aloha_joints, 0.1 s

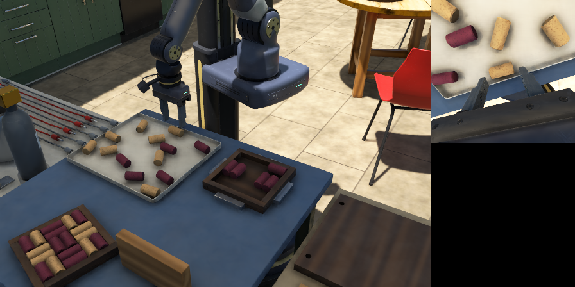R joints 85 38 104 1 39 -7, 94 -382 56, 1 0 -100, -98 -20 -1, 58. Torso joints 540. Base. Camera 1019 -954 692, -65 51 -56, 63 77 -3
[1.486, 0.655, 1.816, 0.011, 0.672, -0.125, 0.53, 0.540, 0.000, 0.000, 0.000]

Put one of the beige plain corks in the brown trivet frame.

[1.486, 0.673, 1.819, 0.011, 0.652, -0.126, 0.53, 0.540, 0.000, 0.000, 0.000]
